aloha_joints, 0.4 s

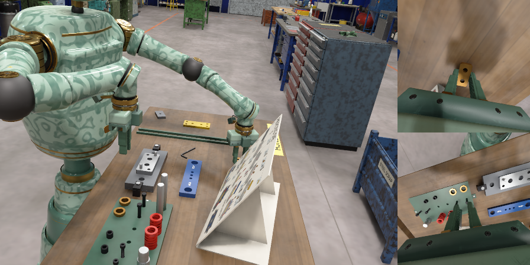R joints 94 55 -91 134 123 -108 103, 333 -203 205, 1 0 -100, -19 98 0, 19. L joints 73 22 -86 49 103 -88 -1, 583 220 23, 1 -1 -100, 83 56 0, 25. Torso joints 420. Base. Camera 786 -957 663, -28 87 -42, 94 34 9
[1.270, 0.378, -1.503, 0.863, 1.803, -1.532, -0.023, 0.23, 1.633, 0.955, -1.595, 2.336, 2.146, -1.887, 1.794, 0.17, 0.420, 0.000, 0.000, 0.000]

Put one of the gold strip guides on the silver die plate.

[1.306, 0.472, -1.559, 1.225, 1.809, -1.590, 0.471, 0.00, 1.633, 0.956, -1.595, 2.337, 2.146, -1.887, 1.794, 0.17, 0.420, 0.000, 0.000, 0.000]
